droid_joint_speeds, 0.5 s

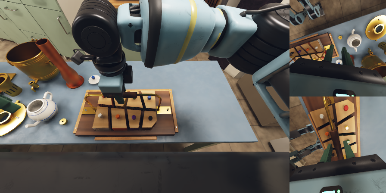R joints 127 1 -85 97 95 -95 6, 408 76 888, 0 0 -100, 100 0 0, 36. L joints 151 78 -91 137 113 -103 -148, 334 325 965, 1 1 -100, 50 87 1, 26. Torso joints 312. Base. Head 0 58. Camera 212 0 1197, 52 0 -85, 0 -100 0

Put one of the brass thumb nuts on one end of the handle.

[0.09, -0.01, 0.11, -0.05, 0.10, -0.10, -0.01, 0.67, 0.00, 0.00, 0.00, 0.00, 0.00, 0.00, 0.00, 0.76, 0.000, 0.000, 0.000, 0.000, 0.00, 0.00]
